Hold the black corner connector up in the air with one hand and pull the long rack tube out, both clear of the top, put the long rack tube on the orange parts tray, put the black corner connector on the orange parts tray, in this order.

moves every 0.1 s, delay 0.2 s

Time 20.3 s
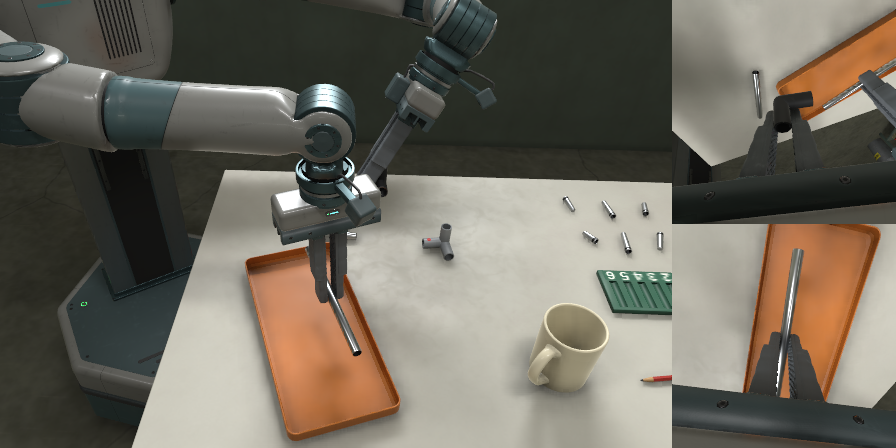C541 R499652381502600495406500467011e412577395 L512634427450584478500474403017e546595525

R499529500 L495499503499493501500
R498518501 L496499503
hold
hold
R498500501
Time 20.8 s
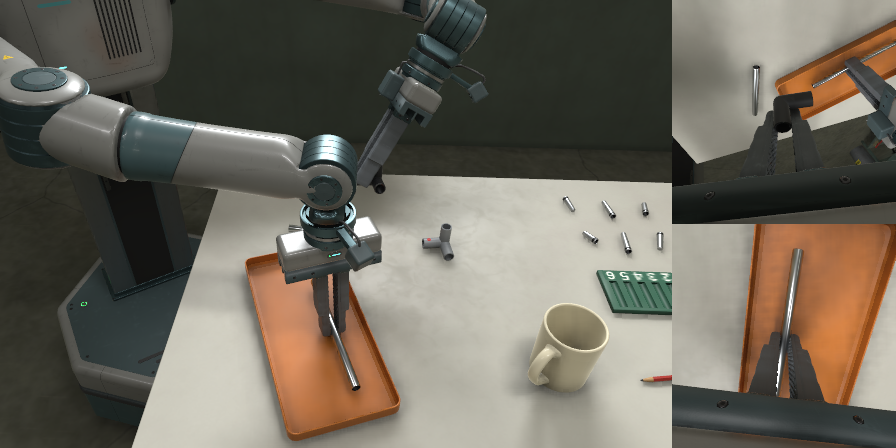C541 R500665380502600494405501470011e414586397 L510634428451583472510474404017e546595530

hold
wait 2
R498499501501500500516
hold
hold
R498499501500500500500
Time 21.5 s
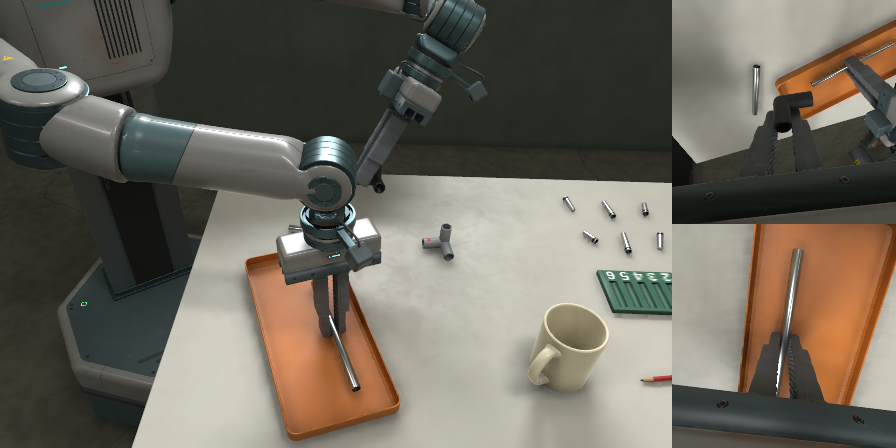C541 R500665380503600494405501470017e414587397 L510634428451583472510474404017e546595530

hold
hold
hold
R499489500 L492501494502499500500
R498478500 L484503488504499499500
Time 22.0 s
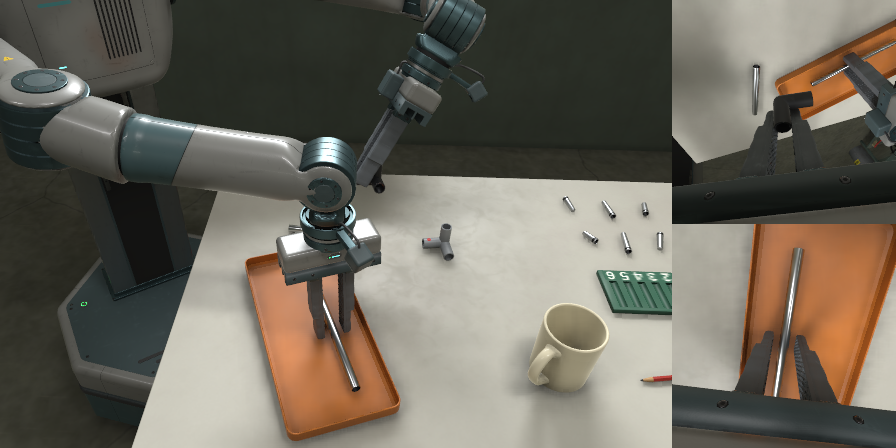C541 R500666380502600494405501469027e414587397 L510634428451583472510474404017e546595530

R498464500 L472505479507498499500
R494455497 L464507472508498498500
R486452488 L456509466510497498500
R475454477 L453510462510497498500
R465463467 L450513461511497498500e484504432
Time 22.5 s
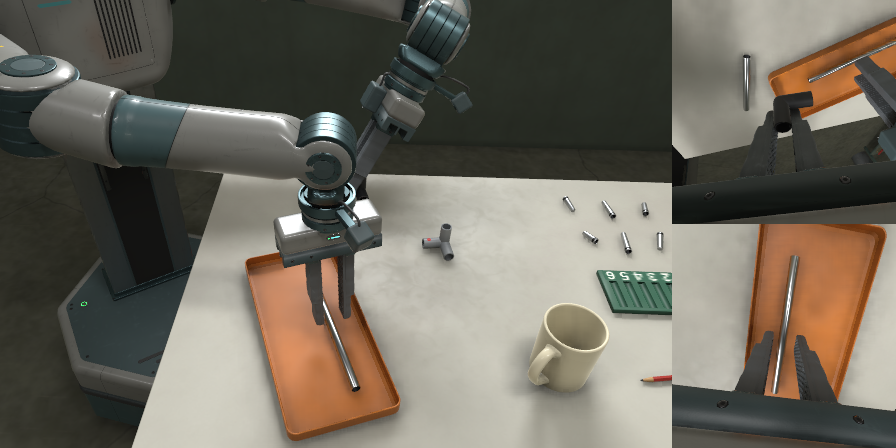C541 R499655379502600494405501470027e413582396 L502636422452585477512481403017e545596522

R458472460 L450516461511497498500e481502433
R455481458 L453523463511497498500
R455485457 L458531467509497499500
R458489460 L468539476507498499500
R462491464500499501500 L479544485
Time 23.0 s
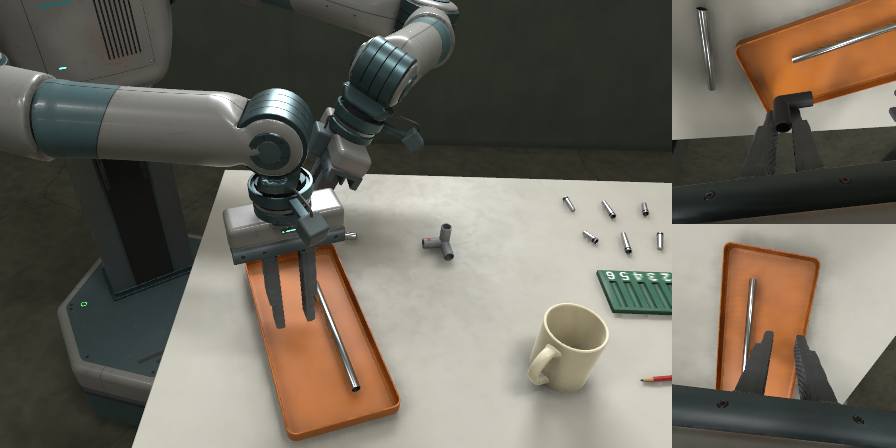C541 R486643365503600494405501470027e401573385 L484642407455589489515496401017e540597496

R468493470 L489543493
R474494476 L495539498
R483495485 L498532500
R490497492 L499525500
L499515500
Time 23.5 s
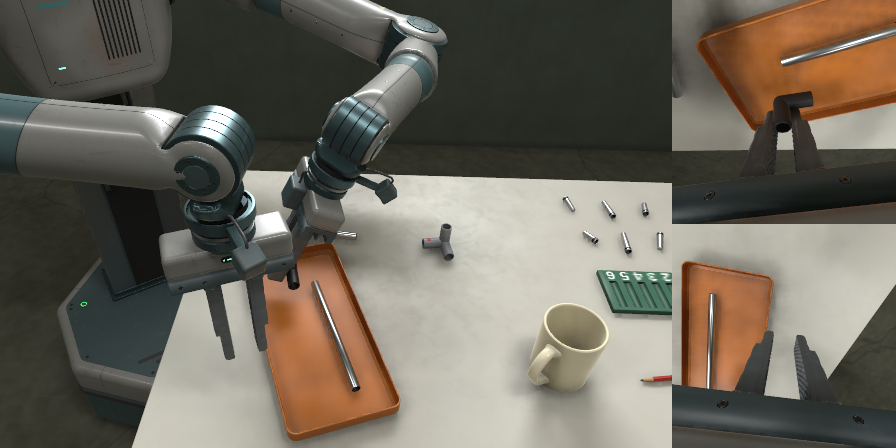C541 R473640352502600494405500469027e389571378 L477659401455589493517501401017e534605487

hold
hold
hold
L499499501500500500515
hold
hold
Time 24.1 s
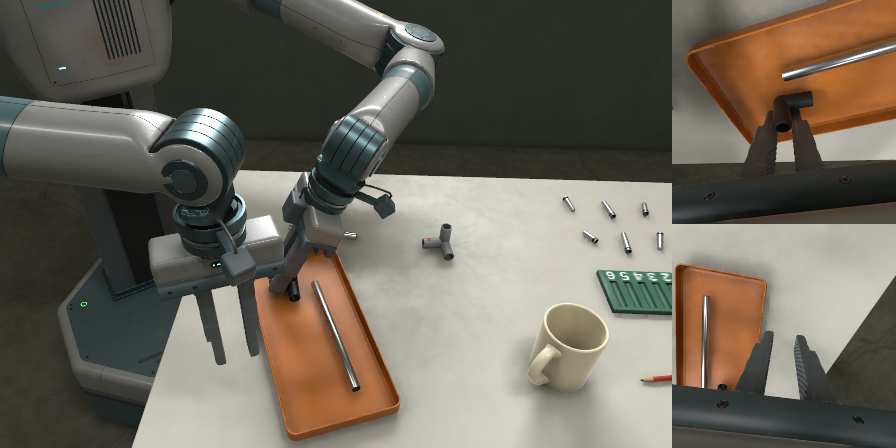C541 R472640351502600494405500469027e388571377 L477664401455589493517500401017e533608487

hold
L499497500
L500490501
L501481501
L503469501
L504459501
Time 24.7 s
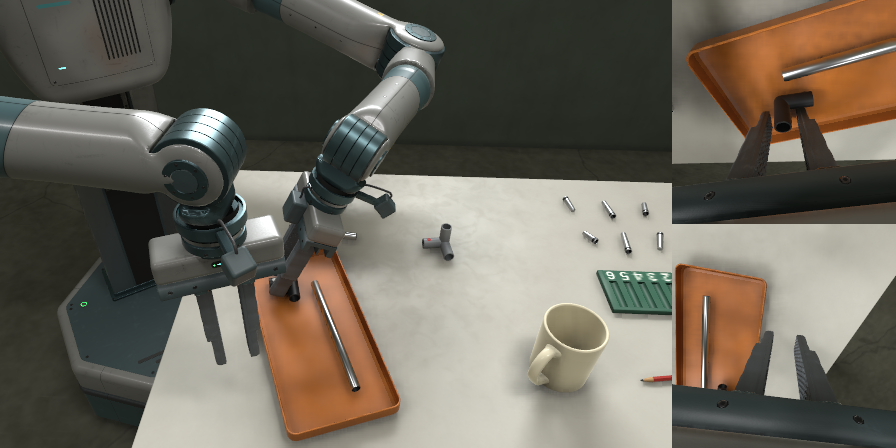C541 R472640351502600494405500469027e388571377 L477663401455589493517500401032e533608487

L505452502
L506448502e504472495
L506449502501500500500
L505453501
L504460501
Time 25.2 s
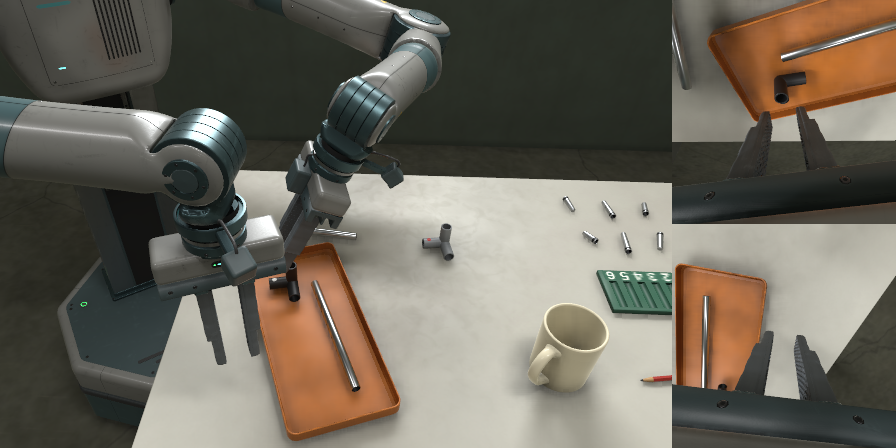C541 R472640351502600494405500469027e388571377 L479649402455589493517500401032e535601487

L503468501
L501478501
hold
hold
hold
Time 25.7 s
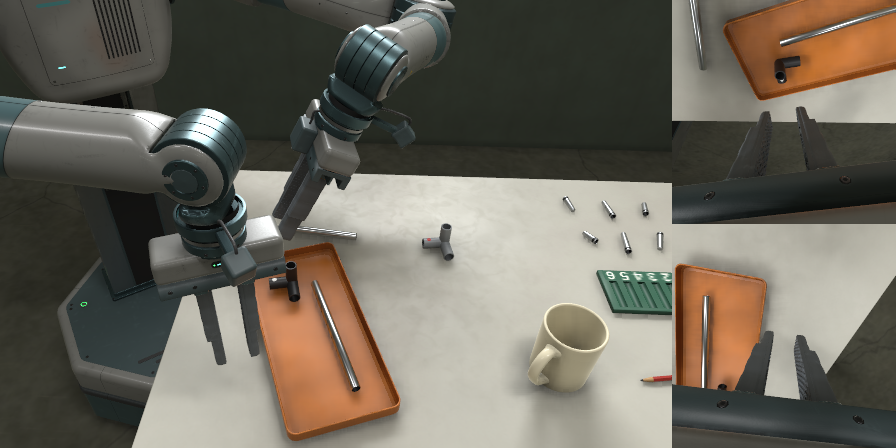C541 R472640351502600494405500469027e388571377 L482634402455589493517501401032e536593486

L499499500
hold
hold
hold
hold
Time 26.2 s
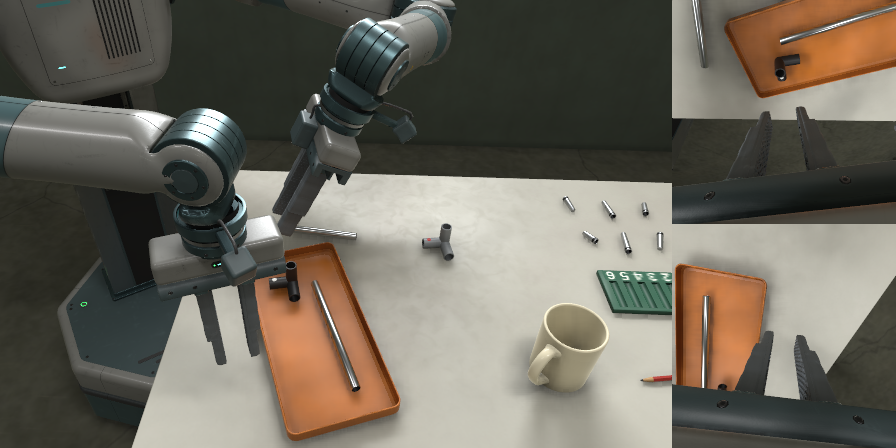C541 R472640351502600494405500469027e388571377 L482633402455589493517501401032e536592486

hold
hold
hold
hold
hold
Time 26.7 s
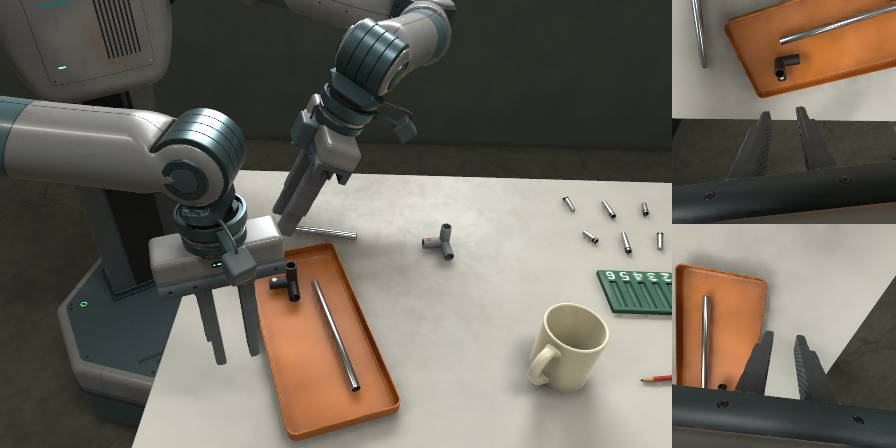C541 R472640351502600494405500469027e388571377 L482633402455589493517501401032e536592486

done
